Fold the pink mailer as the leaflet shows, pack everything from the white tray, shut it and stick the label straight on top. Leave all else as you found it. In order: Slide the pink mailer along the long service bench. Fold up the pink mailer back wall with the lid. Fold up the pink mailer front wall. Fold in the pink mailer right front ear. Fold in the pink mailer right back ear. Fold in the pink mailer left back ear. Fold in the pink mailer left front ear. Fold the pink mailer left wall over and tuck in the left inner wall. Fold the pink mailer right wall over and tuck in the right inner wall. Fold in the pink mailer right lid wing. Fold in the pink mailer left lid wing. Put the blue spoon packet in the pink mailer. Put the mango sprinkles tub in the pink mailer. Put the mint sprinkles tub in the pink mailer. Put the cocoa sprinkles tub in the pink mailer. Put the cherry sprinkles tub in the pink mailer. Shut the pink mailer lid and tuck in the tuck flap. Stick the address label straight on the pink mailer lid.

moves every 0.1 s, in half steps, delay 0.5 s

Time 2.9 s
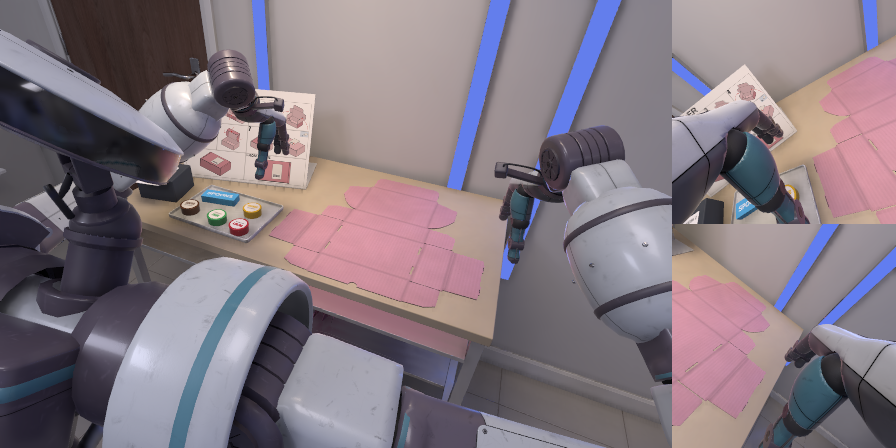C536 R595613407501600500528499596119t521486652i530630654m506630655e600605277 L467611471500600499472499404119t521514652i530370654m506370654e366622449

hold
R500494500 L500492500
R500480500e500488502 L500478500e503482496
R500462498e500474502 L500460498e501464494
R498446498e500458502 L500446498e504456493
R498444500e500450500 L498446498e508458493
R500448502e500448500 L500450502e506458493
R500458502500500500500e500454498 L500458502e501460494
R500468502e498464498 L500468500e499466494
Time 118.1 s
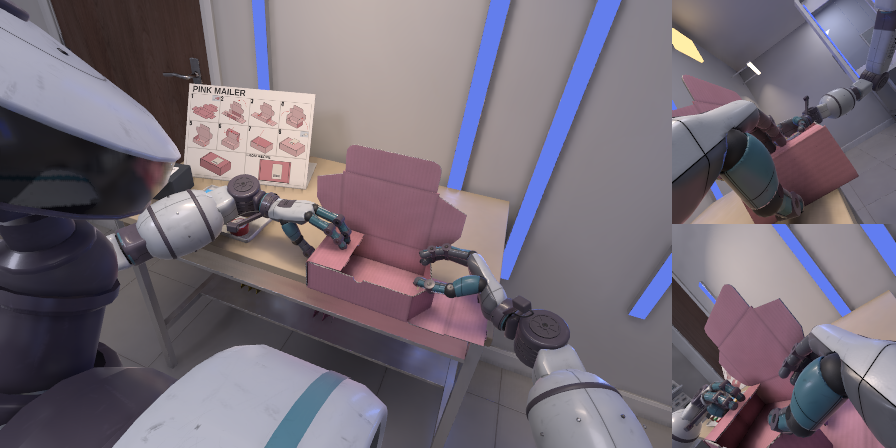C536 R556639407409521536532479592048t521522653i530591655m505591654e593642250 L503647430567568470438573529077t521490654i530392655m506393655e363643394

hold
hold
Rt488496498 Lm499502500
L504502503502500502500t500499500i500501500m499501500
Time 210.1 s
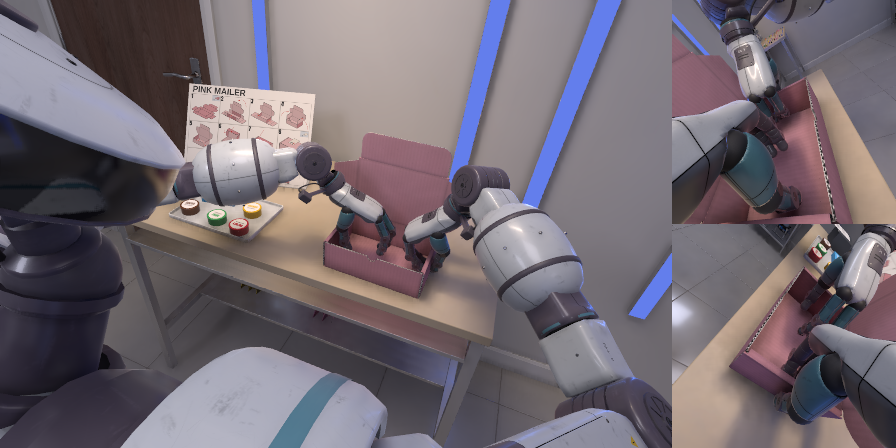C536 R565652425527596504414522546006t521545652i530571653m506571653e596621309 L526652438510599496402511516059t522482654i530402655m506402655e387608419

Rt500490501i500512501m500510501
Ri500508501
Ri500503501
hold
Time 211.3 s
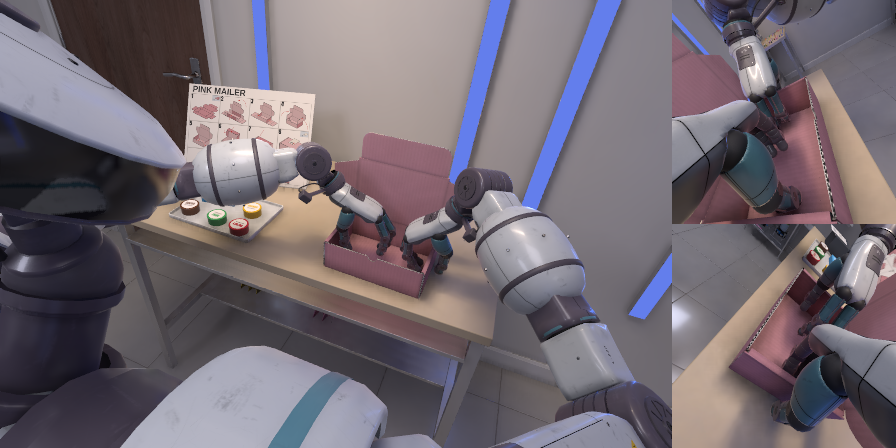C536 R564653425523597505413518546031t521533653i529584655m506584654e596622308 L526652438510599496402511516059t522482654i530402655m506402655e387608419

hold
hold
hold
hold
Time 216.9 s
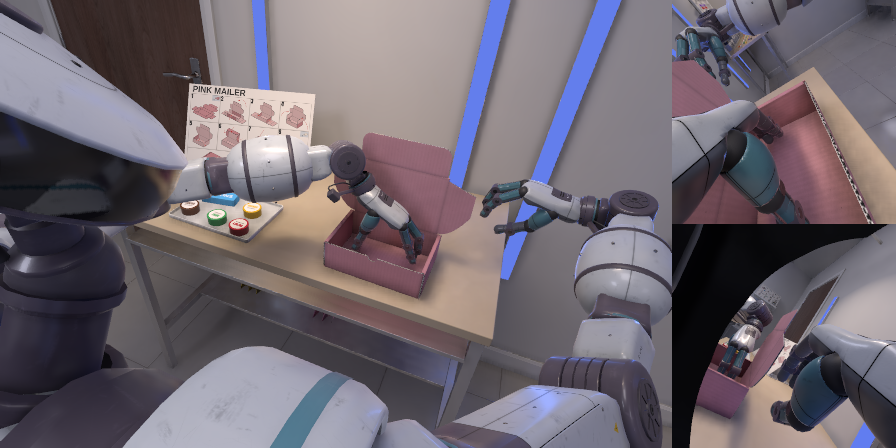C536 R599624437442574534436432538031t521533653i530584655m505584654e592619320 L539653435502600500404501527119t521514652i530371654m506370655e405604421

L498502502
L500512500
L500524500
L500532500
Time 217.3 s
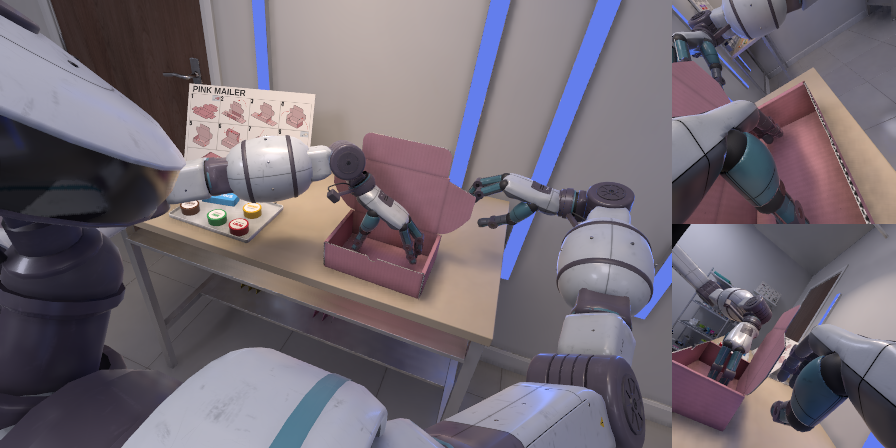C536 R593624441443574534436433538031t521533653i530584655m505584654e590621321 L539653435502600500404502527119t521514652i530371654m506370655e404604421

L500530500e500508498
L500520500
hold
L500518500
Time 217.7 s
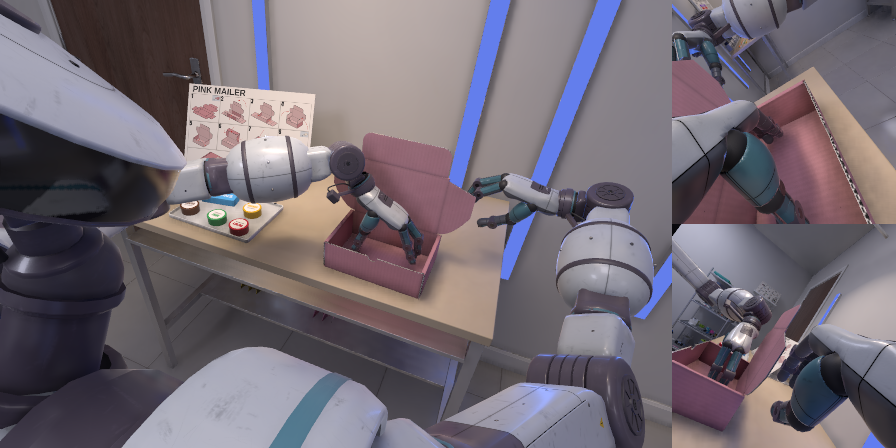C536 R593624441443574534436433538031t521533653i530584655m505584654e590621321 L539654435502600500404502527119t521514652i530371654m506370655e404605421

hold
hold
hold
R503502505
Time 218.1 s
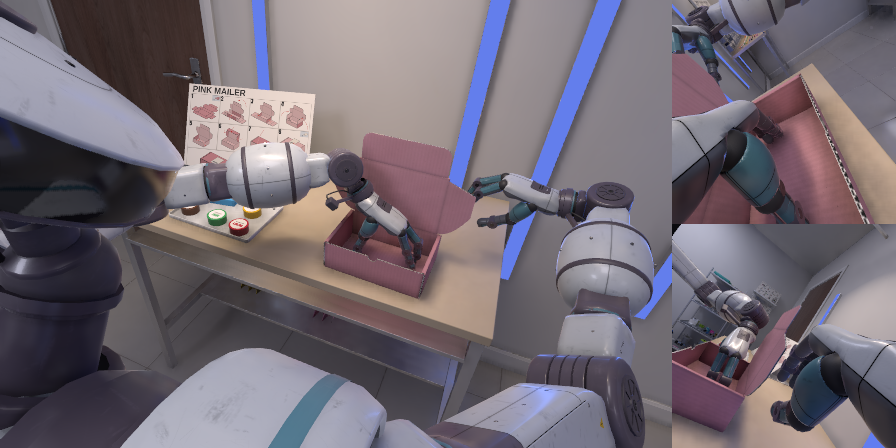C536 R592624441443574534436433538031t521533653i530584655m505584654e590621321 L539657435504600500404503527119t521514652i530371654m506370654e404607420

R503504505 Lm500499501
Lt501500500
hold
hold
R495502495e508504483 L500520500t501499500m500498501
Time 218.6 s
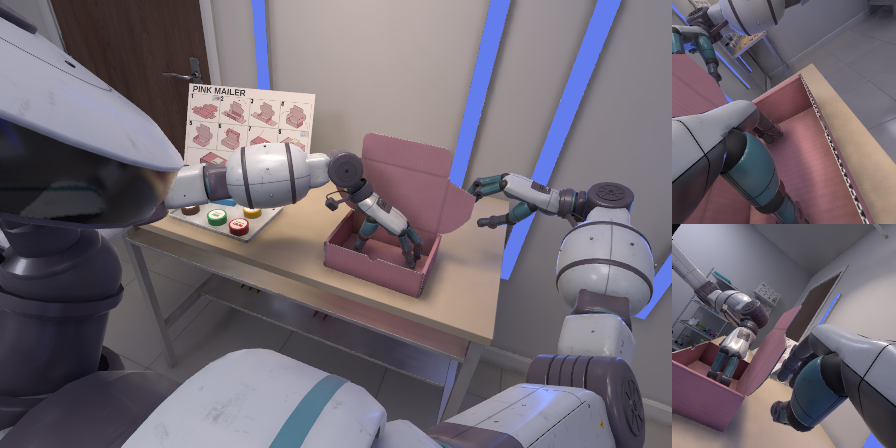C536 R592624441443574534436433538031t521533653i530584655m505584654e590621321 L539657435504600500404503527119t521514652i530371654m506370654e404607420

R486502481 L500522500
R481502453498504498500 Lm499498501
R477502434497506495500
R472502437497508495500i499499500
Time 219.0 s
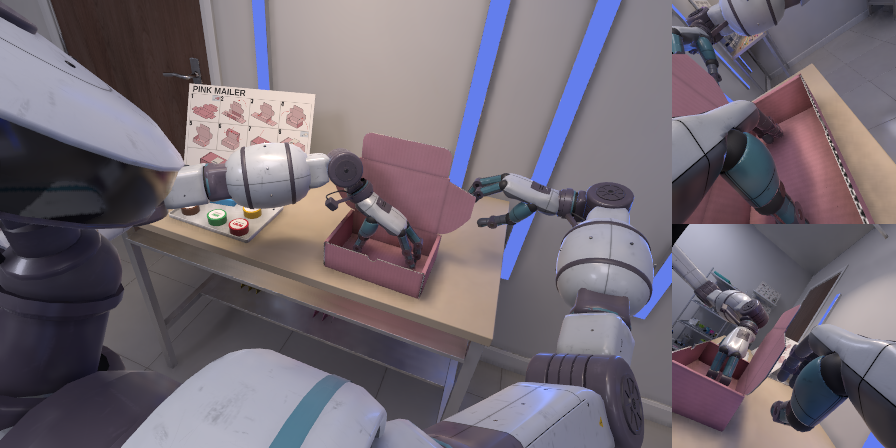C536 R593624441443574534436433538031t521533653i530584655m505584654e590621322 L539657435504600500404504527119t521514652i530371654m506370654e404607420

R465502454498506498500
R453500472496506497500e510518443 Lt501498500m499498500
R444498484495508495500i501501500e510510451
R440494496491520492500e513502448 Lt501496501
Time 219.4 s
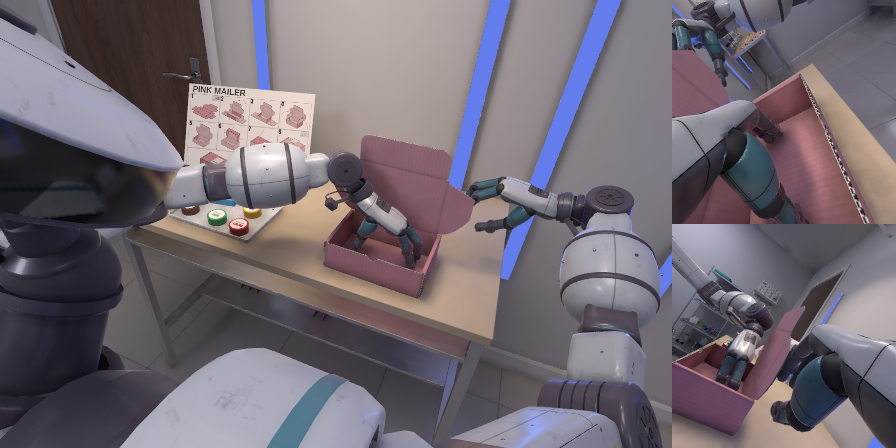C536 R589624434445576535436435540031t521533653i530584655m505584654e592625314 L539657435504600500404504527119t521514651i530371654m506370655e403607420

R435492507488534487500 Lt502494502
R439490520485546485500i501504501 Lt502493502
R439492530484550487500
R442494541484548488500i500501500m501505502
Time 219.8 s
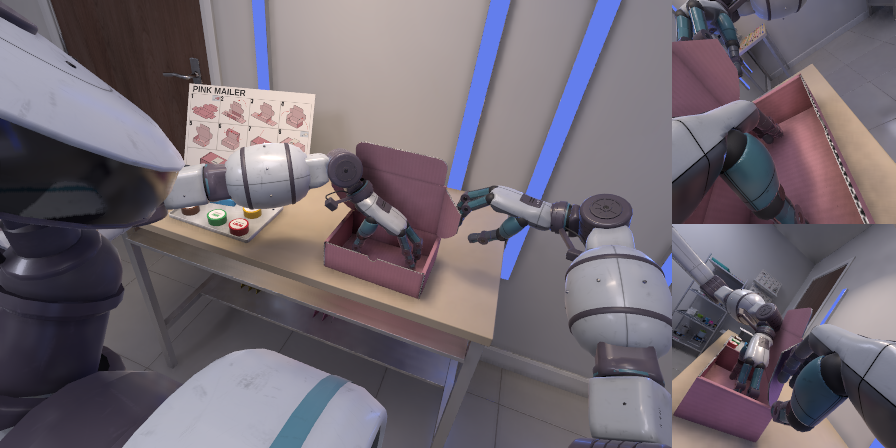C536 R580624425450579536436439546030t521533653i529581654m505584654e596631297 L539657435504600500404504527119t521515651i530371654m506370654e403607420

R454494546484546488500i500499500 Lt501494501m501497501
R472496547486544491500m501503501
R482498549489540494500 Lm502499501
R493500545495528497500
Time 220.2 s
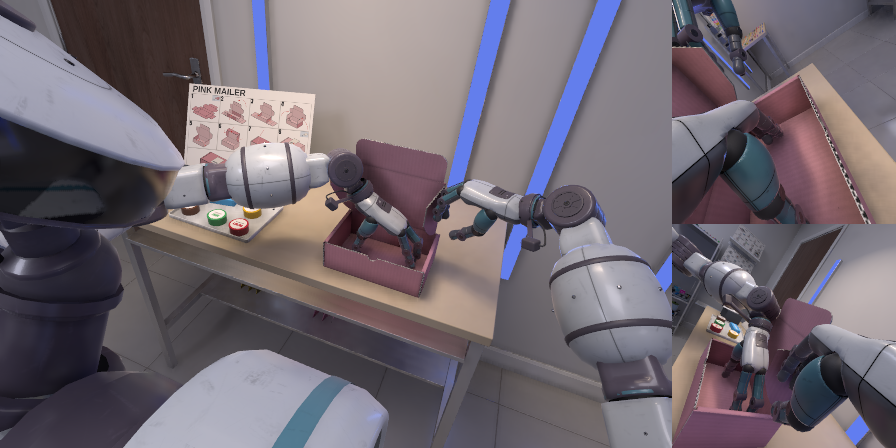C536 R569622426468587539447450568029t521532653i530584655m505580653e600629286 L539657435504600501404504527119t522514651i530371654m504371654e403607420

R500502539m500503501 Lm502500501
R505504524502504498500
Lm502501501
hold
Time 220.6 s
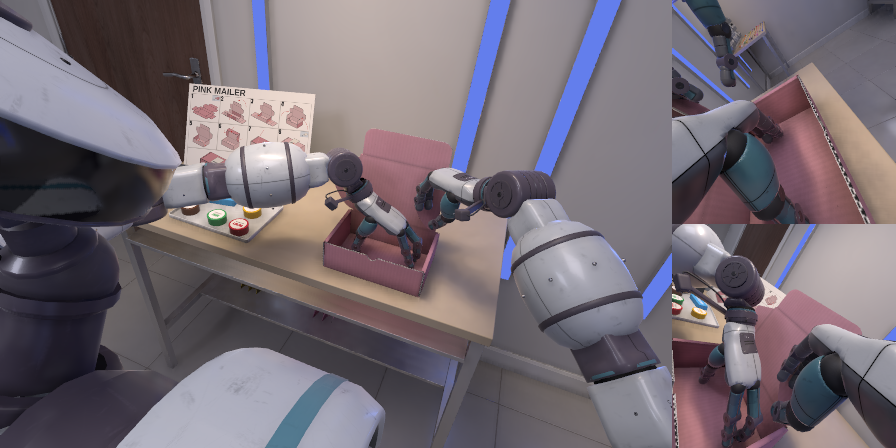C536 R561621435487592536470462587030t521533653i530584655m506583655e603622290 L538657436503600501404503527119t522512652i530371654m504368654e404606420

Lm502501501
Rm499502500 Lm502501501
hold
Lm502502501
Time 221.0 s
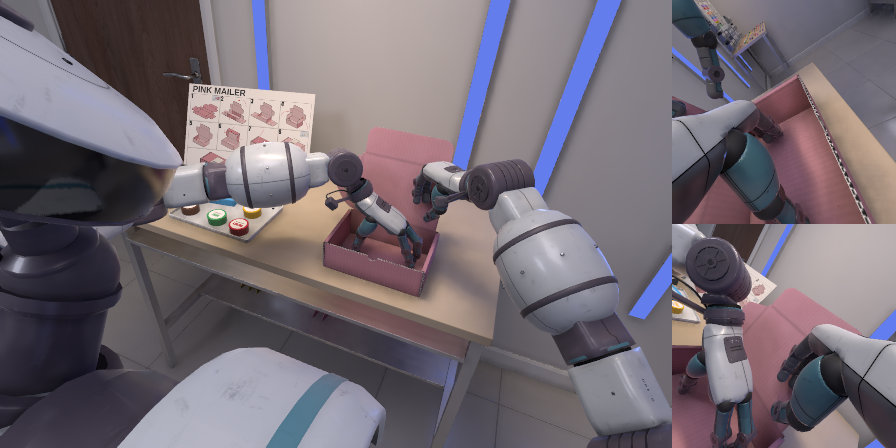C536 R560621441491593536478462590031t521533653i530584655m506584655e601623297 L538657436503600501404503526119t522512652i530371654m505368654e404606420

R504504499500498500500m499502500
R510502473502484502500
R517502446505466503500
R529506441513454507500 Lt500497501m502503501
R541510451516448512500m500500499e496528462
R556514465517444516500m500499500e471558500
R565518471519440518500e462558533 Lt500496501
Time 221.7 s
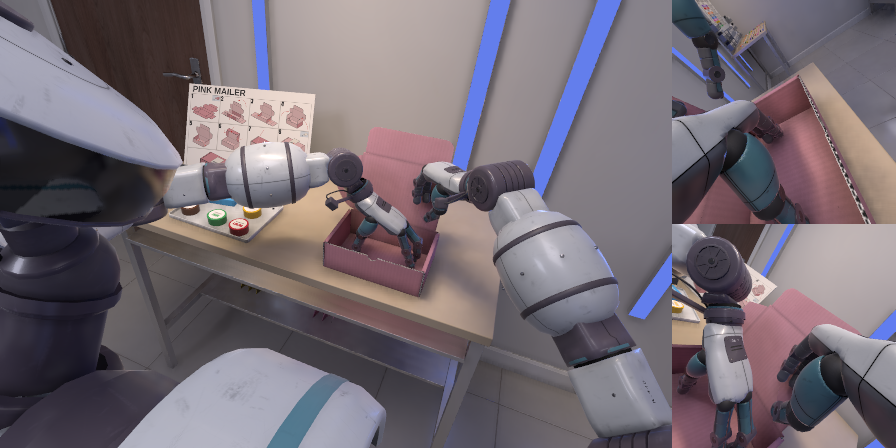C536 R560621441491593537477462590031t521533653i530583655m506585655e601623296 L539657436503600501404503526119t522511652i530371654m505369654e404606420

R563514460513454515500e480530518 Lt500495501m503502501
R556506446m501499500e504502478 Lt500496501
R541498431498494500500e518488444
R526496424495498495500e523480431
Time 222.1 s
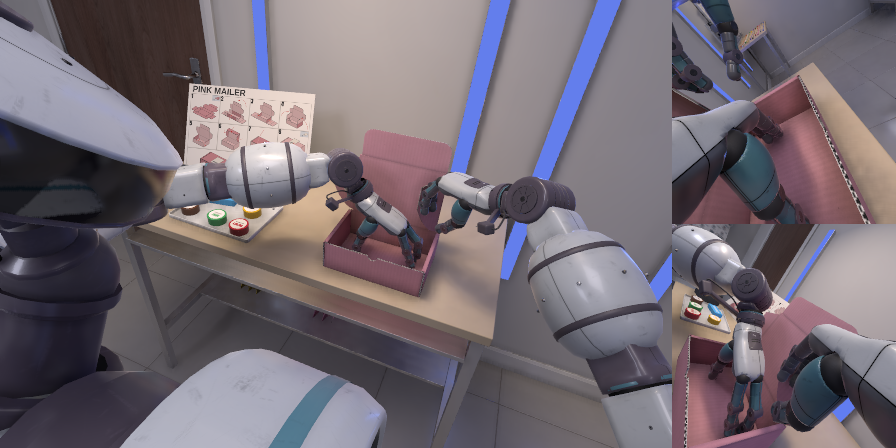C536 R565621429477589539453454576031t521533653i530583655m505585654e603624285 L539657435504600501403503526119t522512651i530371654m505370654e404606420

R512494423491500492500 Lt499496500m502502501
R502494423489502492500
R499496447491500494500 Lt499495501
R501500478 Lt499496501
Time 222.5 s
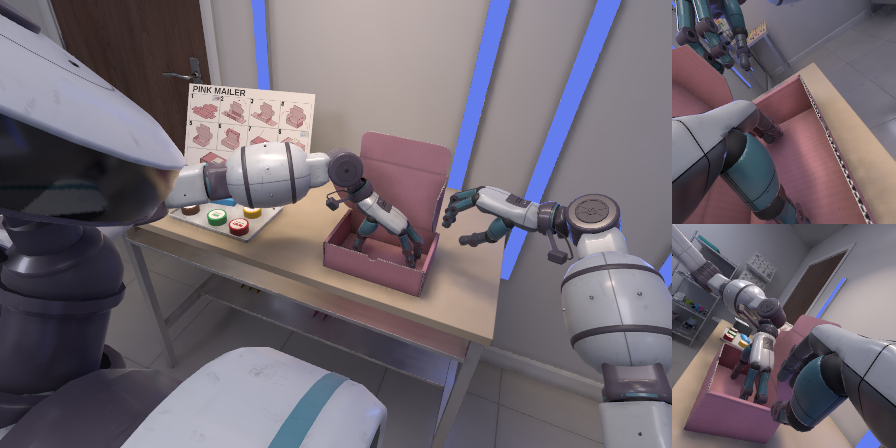C536 R577623420457582538438443554031t521533653i530583655m505585655e599632286 L539657436503600501403503526119t523512652i530371654m506370654e404606420

hold
hold
hold
hold
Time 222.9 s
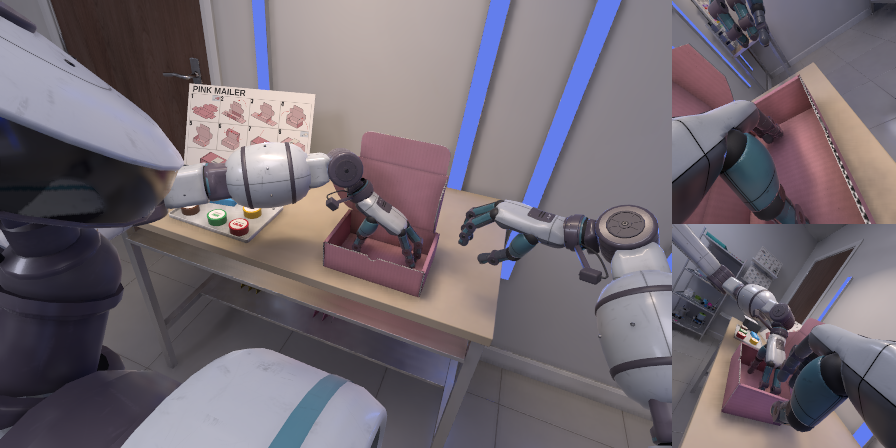C536 R580622403462586534435449556031t521533653i530583655m506584655e604627269 L539657436503600501403503526119t522512651i530371654m506369654e404606420

hold
Lm501503502
hold
hold
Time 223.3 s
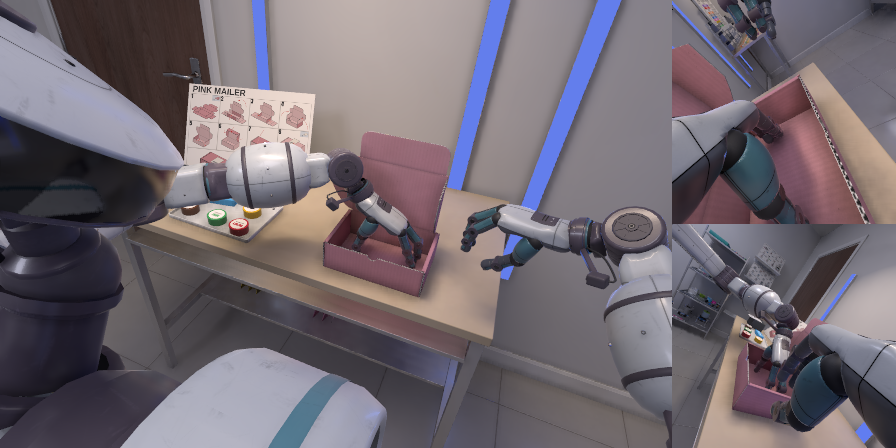C536 R580622400463587533434450557031t521533653i530583655m506584655e604626267 L539657436503600501403503526119t522513651i530371654m506369654e404606420

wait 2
Rt500499500i500501500 L500494498t499493503i500501500m501503501
Rt500495500i500504500m500504500 L498464498t500487503i500504501m500505500
Rt500492500i499508500m500507500 L490426498t500487501i500507501m499507499
Rt500490500i499510500m500510500 L477404495t500490499i500509500m499508499e483450513
Rt500489500i500511500m500511500 L462402496t500493499i500510500m500509500e469450512
Rt500489500i500511500m500511500 L450412504t500493500i500510500m500510500e459456510
Rt500489500i500511500m500511500 L431436516t500491500i500510500m500511500e444470505
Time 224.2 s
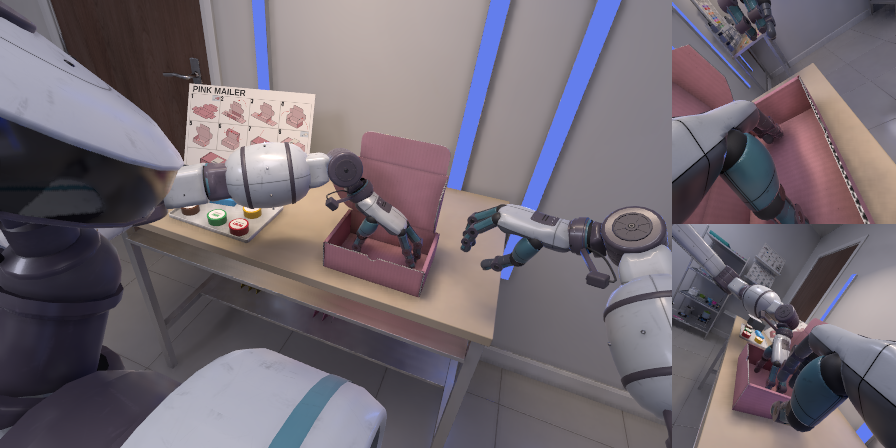C536 R580622400463587532434450557031t521532653i530584655m506584655e604626267 L539656435503600500404503526119t521510652i530371654m506371655e404606420

Rt500489500i500511500m500511500 L415458525t500490500i500510500m500511500e429482499
Rt500489500i500511500m500511500 L406474529t500490500i500510500m500511500e422490494
R493500503498500498500t501489500i500510500m500511500 L401482533t500490500i500511500m500511500e420490491
R468498516490502480500t501489500i500510500m500511500 L401484533t500491500i500511500m500511500
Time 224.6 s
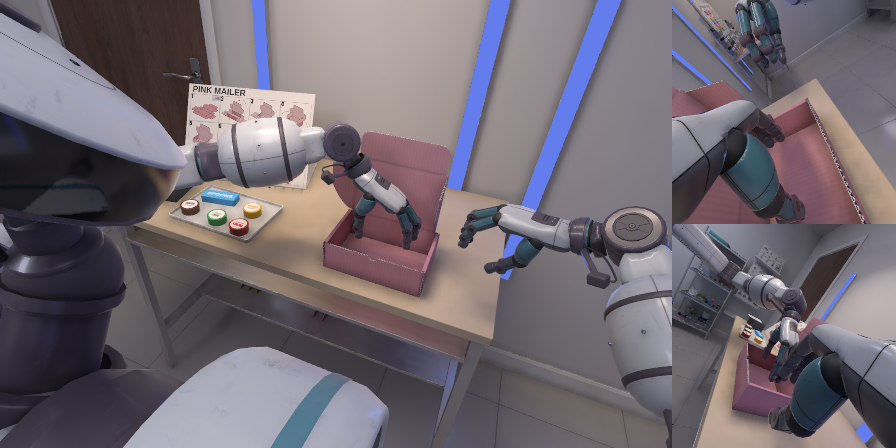C536 R580622400462587532434450557052t521522653i530595655m506595655e604626267 L534638435502600501404502527094t521496653i530383655m506381655e400597422

R441498530481504463500t500488500i500510500m500511500 L405486533496502497500t500492500i500511500m500511500
R419492544479506455500t500492500i500508500 L420492539490508480500t500492500i500511500m500511500
R409498553479506455500 L437502548482512457500t500492500i500507500m500511500
R405502562485506466500 L447510558478514446500t500498500i500505500m500505500e444574464
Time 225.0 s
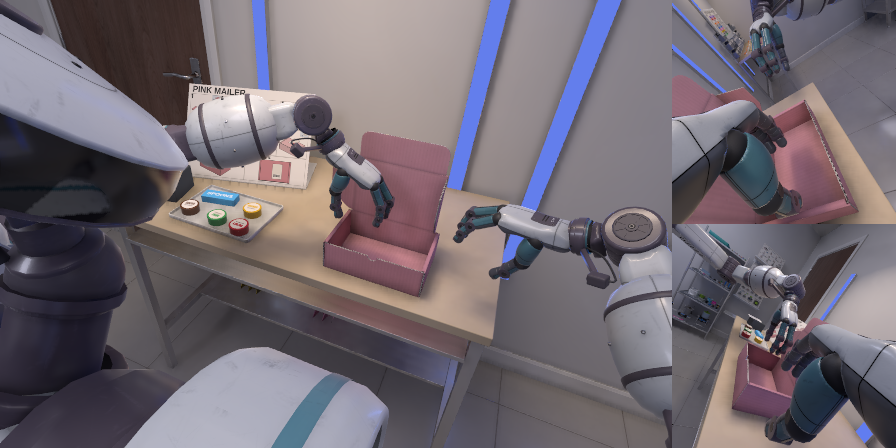C536 R580622400462587532435450557081t521508653i530609655m506609655e604626267 L517628439502600501404502527069t521484653i530395655m506395655e385593422

R404506568492506478500 L449512569479512445500t500497500i500504500m500504500
R408510567497506485500 L454510582482504447500t500497499i500504499m500502499
R410514567499504487500 L462512594483498454500t501487497i500509498m500505498
R414524568500504490500 L479510602485494464500t500499500i500501500m500501500e543540501
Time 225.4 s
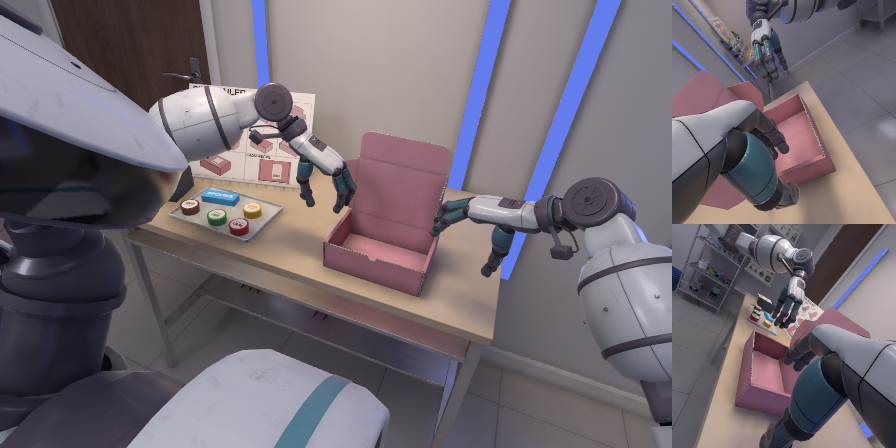C536 R570622405483596523428472563108t521494653i530622655m506622655e607620276 L499624446509600498405509529044t521474653i530410655m506409655e368594419

R425540568500504492500 L501510602489494473500t500497500i500502500m500501500e568518516
R455570558 L536506593495496487500t500505501i500496501m500498501e598496529
R486594546500500498500 L568504575499498496500t500503501e615480534
R507608536 L594500530e595484524
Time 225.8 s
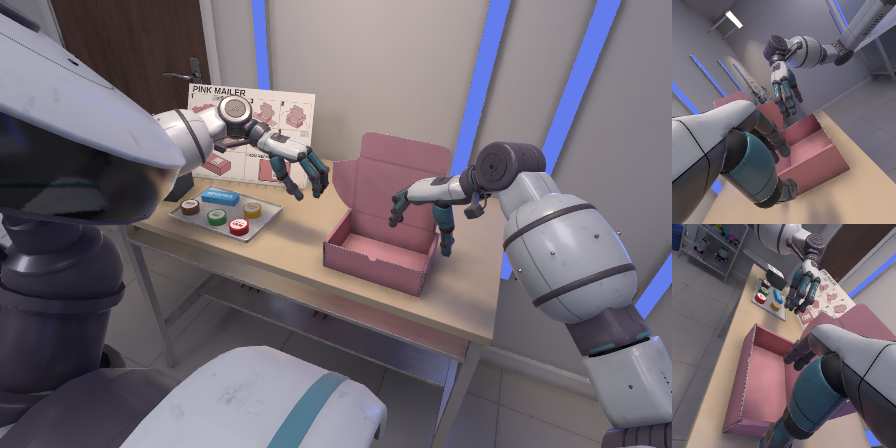C536 R551623419503599515427492568110t521493653i530624655m506623655e602618299 L489625460546587483419549532033t521469653i530416655m506416654e360610412

R512604529 L598500492e563496511
R507578518 L562500484
R501550506e497516487 L520498492
R500536500
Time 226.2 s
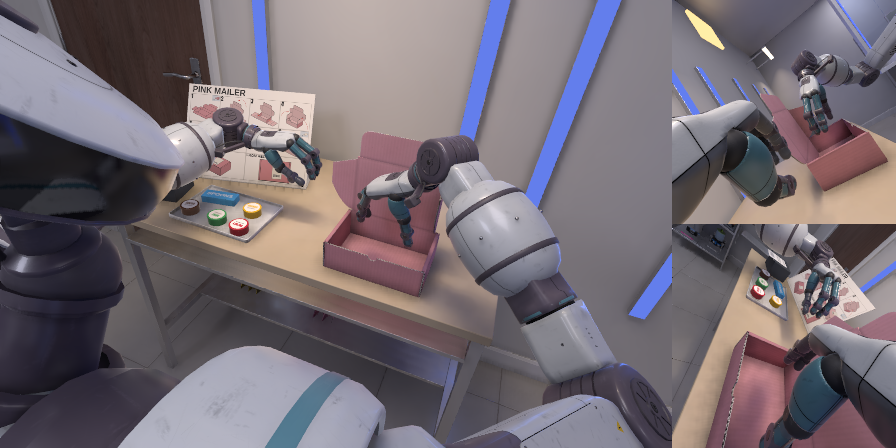C536 R536632433510599513429498570110t521493653i530624655m506623655e593621315 L489626481563574478430567525026t521465653i530419654m506417654e374615414

R502532498 L500502500
R502526498
hold
R504524499502500502500
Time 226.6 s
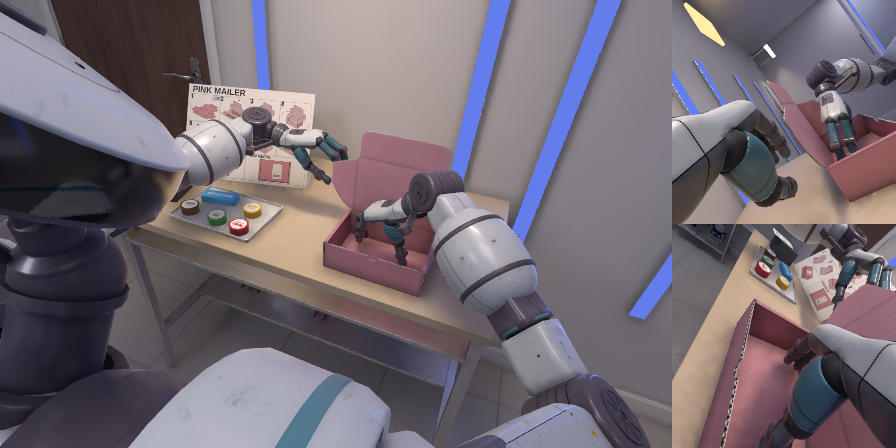C536 R537652439510599513429498570110t521493653i530624655m506623655e589629315 L506625483563574478430567525031t521468653i530417655m506416654e390613418

Rt502501501i501499500
Rt503501501i501499499
hold
Rt502502501i501499501 L504502503
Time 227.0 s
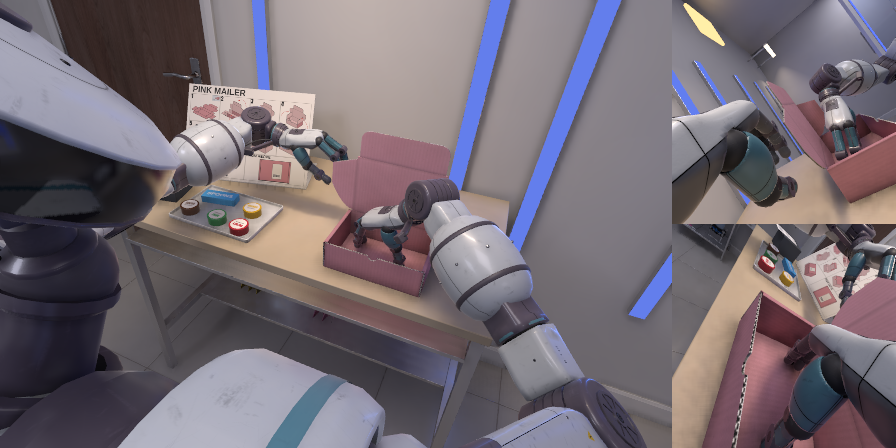C536 R537655439511598513429499570111t520492653i529624655m506623655e589630314 L506625483564574478430567525031t521468653i530417655m506416654e389613417

Rt502506501i500496502m500498500 L505502505
Ri500495502
Rt502508501i500494501m500497500
hold
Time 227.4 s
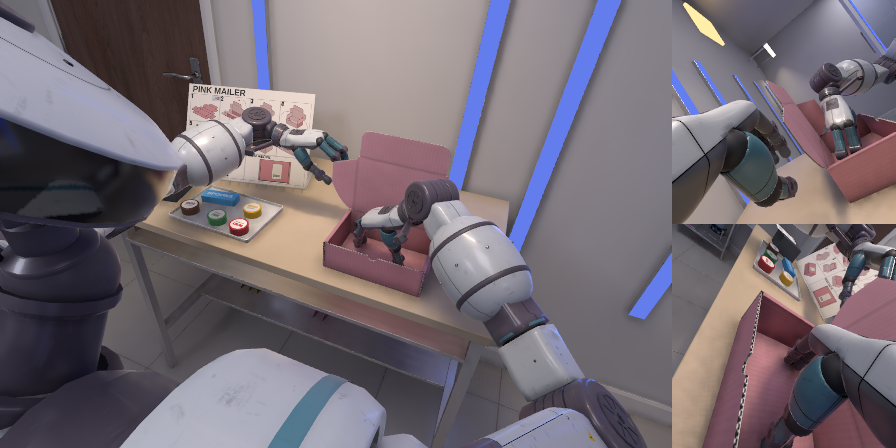C536 R537656439511598514429498570111t520493654i529624654m506623655e589630314 L506625483564574478430567525031t521468653i530417655m506416654e389613417

Rt502507501i500495501m500499500
Rt502505501m500501500 L499504494
Rt502503501i501496501 L494504478
Ri501497501m500502500 L482502459500498502500
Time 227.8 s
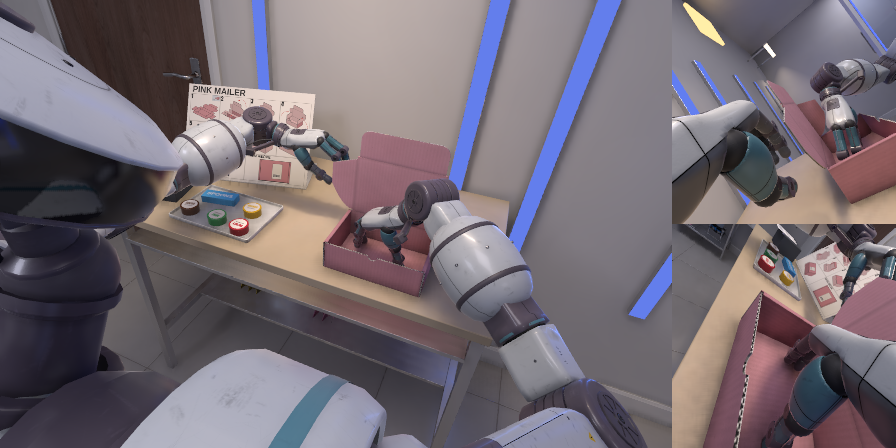C536 R537656439512598513429499570109t519493653i529625655m506622655e589630314 L507625483564574478430567525031t521468653i530417655m506416654e390613418

Rt502502501 L466498440501496504500
L465498433501494504500e401514473
Ri500498500 L478500438501494504500e419504479
Rt502503501i500497500 L499500445501494504500
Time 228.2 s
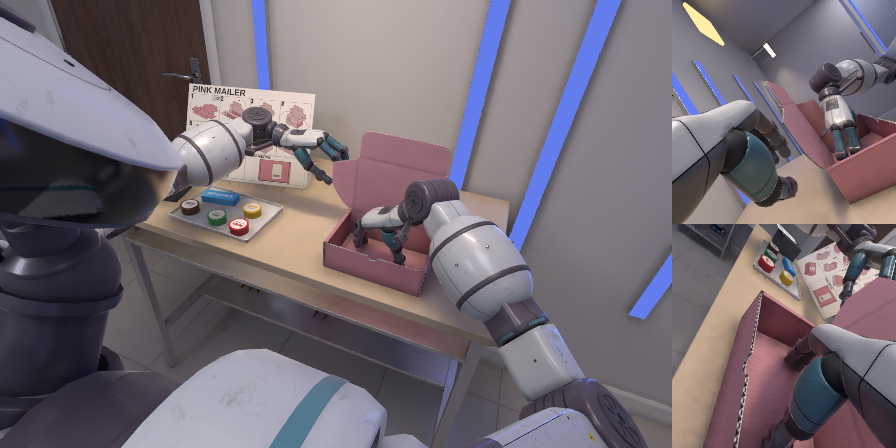C536 R537656439512598513429499570109t519493653i529625654m506621655e589630314 L506625482563574479430567525031t521468653i530417655m506416654e389613417

Rt502505501 L518500444499494506500
L533494448500486508500
Rt502504501 L545490452503472515500i501497501
L549490461502462519500i501496501e463438509
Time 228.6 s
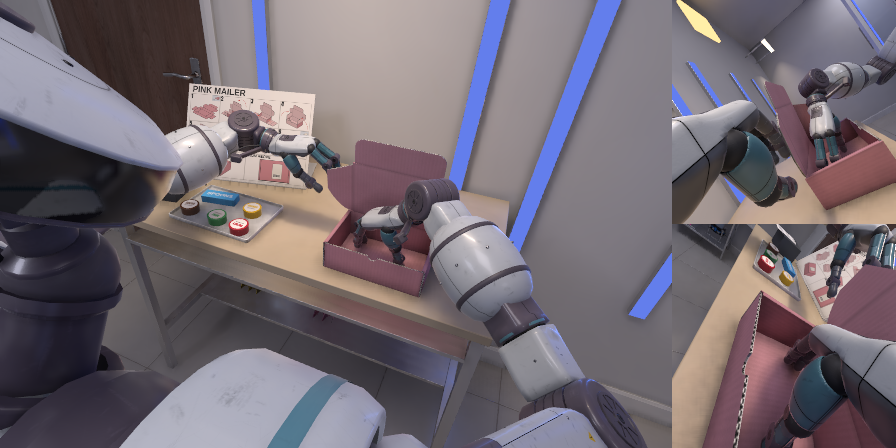C536 R537655439511598514429498570110t519493653i529624655m506622655e589630314 L500625470562577482427564523031t521468653i530417655m506416654e373617413

Rt502503501i500497501 L548490473501462516500e476428515
R504522501t502503501i501498501 L549494480501464515500i500499500
Rt502504501 L550496486501466515500m500495501
L546494493499466514500e528450522
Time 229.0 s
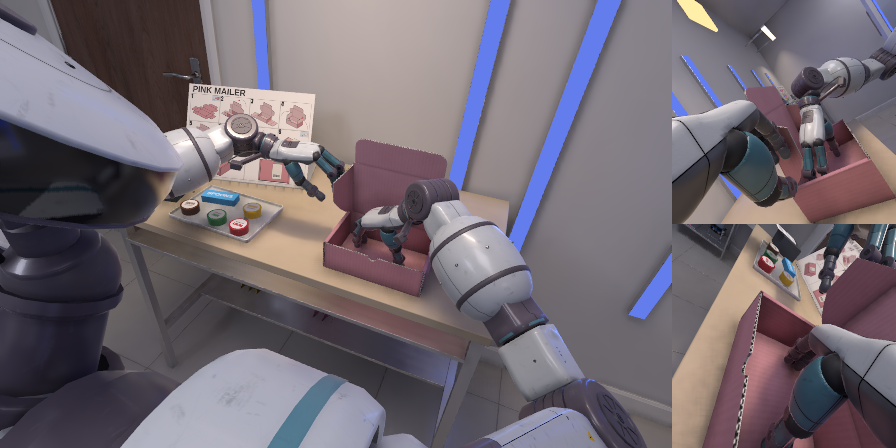C536 R537656439511598513429499570111t519492653i529624654m506622655e589630314 L503624458558581489421559516030t521468653i530419654m506416654e363616411

Rt502506501i502499500 L545494499499464514500i500501500m500496501e541486517
L547498508499462514500e554508515
L550500516498460510500e562508517
Rt502505502 L542502523499472506500e552506513
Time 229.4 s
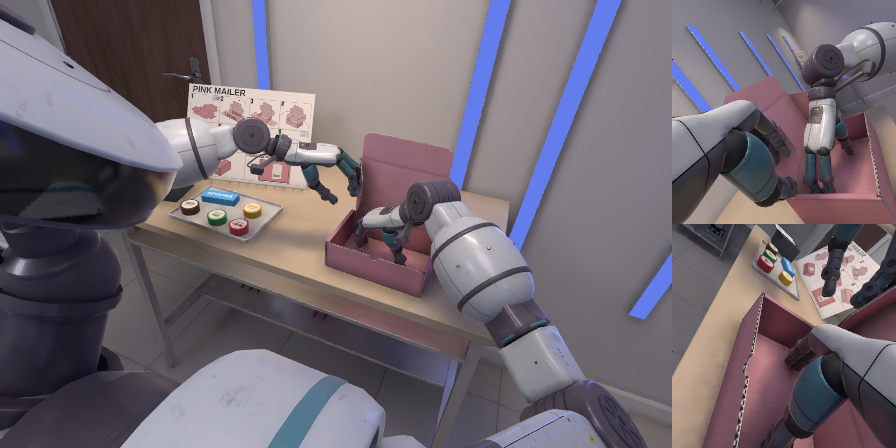C536 R537656439511598514429498570112t519490653i528622655m506622655e589630314 L512623453548587504413548492031t521468654i530416655m506418654e358603413

Ri502499501 L530502525502486502500
Rt502504501 L516502520
Rt502505501 Lm500497501
Rt502508502i502497501m500499500
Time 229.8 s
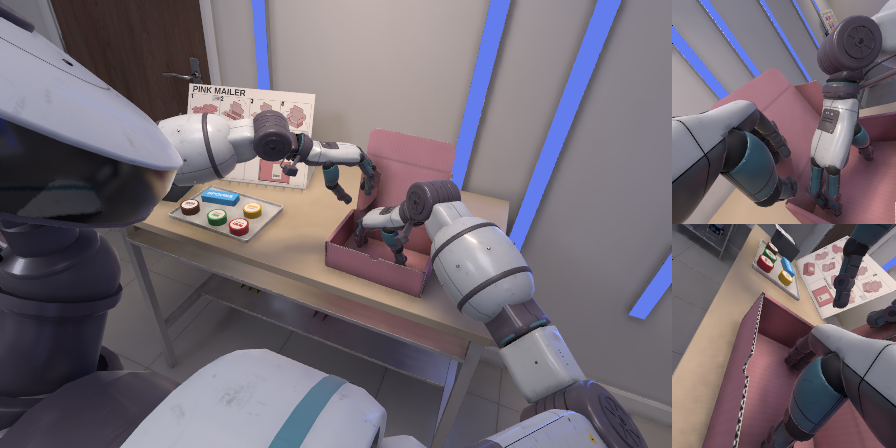C536 R537656439511598514429498570112t519490652i528623654m506622655e589630314 L521622454537592513414539468031t521468654i530416655m506417654e366598417

hold
Rt502508502i502498500
hold
hold
